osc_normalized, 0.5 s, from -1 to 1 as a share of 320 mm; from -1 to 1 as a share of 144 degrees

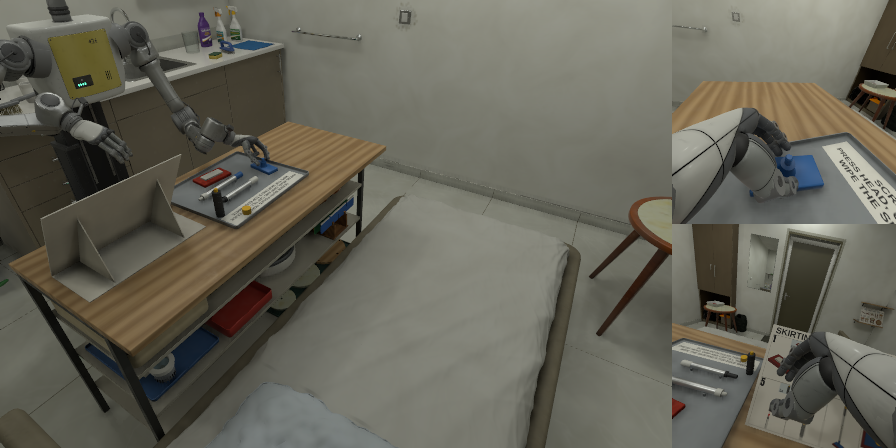R 525 -208 1061, 25 40 -88, 97 -10 23, 36, tips 14 25 134, 25 76 136, 6 77 136, -11 78 131. L 670 289 868, 64 0 -77, 0 -100 0, 40, tips 14 -23 134, 26 -78 135, 7 -79 135, -11 -44 72. Base. Camera 1726 -875 1630, -41 70 -58, 86 51 0

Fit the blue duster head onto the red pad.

[0.000, 0.000, 0.000, 0.000, 0.000, 0.000, 0.31, 0.000, 0.000, 0.000, 0.000, 0.000, 0.000, 0.000, 0.000, 0.000, 0.000, 0.000, 0.000, 0.005, -0.001, -0.011, 0.000, 0.000, 0.000, 0.35, 0.005, -0.013, 0.000, 0.000, 0.010, -0.001, 0.000, 0.016, 0.000, 0.000, 0.000, 0.000, 0.000, 0.000, 0.000]
